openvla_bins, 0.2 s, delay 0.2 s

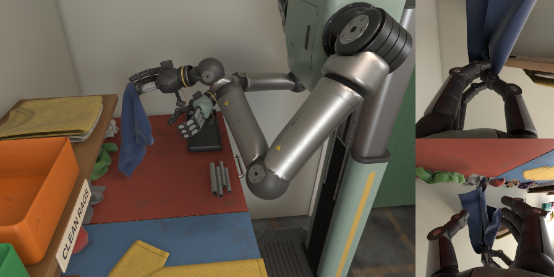R -105 -45 1070, -73 63 -26, 60 43 -67, 59, tips 0 -39 145, 23 38 147, 0 38 146, -23 38 146. L -212 -157 913, -94 11 32, -22 54 -81, 0, tips 0 1 143, 23 3 143, 0 -13 149, -23 2 143. Base. Camera 1511, -3 -84 -54

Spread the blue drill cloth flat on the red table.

128 128 128 128 128 128 121 128 128 128 128 128 128 128 128 128 128 128 128 128 128 128 128 128 128 0 128 128 128 128 128 128 128 128 128 128 128 128 128 128 128
